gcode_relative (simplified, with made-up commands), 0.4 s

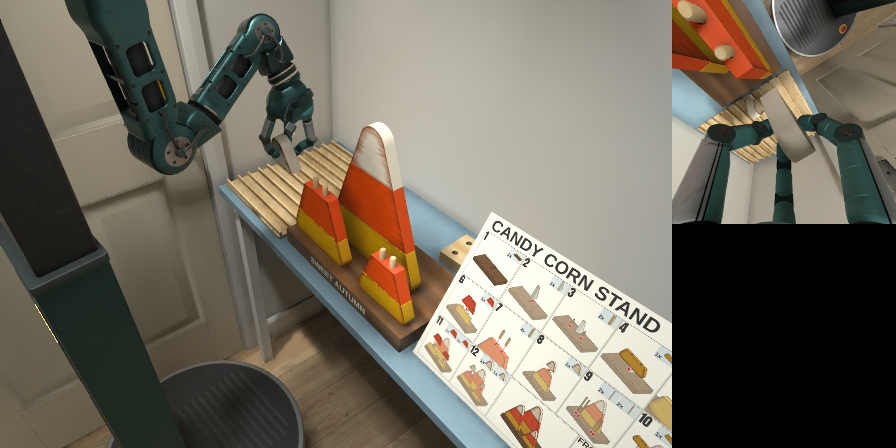R 368 12 239, 2 21 -98, -37 91 19, 25, tips 0 -19 150, 24 14 153, -14 8 149. Base. Camera -182 -746 780, 52 58 -63, 73 -68 -2

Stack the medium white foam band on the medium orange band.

G91 G1 X-2.2 Y-84.0 Z21.5 A1.6 B2.2 C-1.8 S9.9
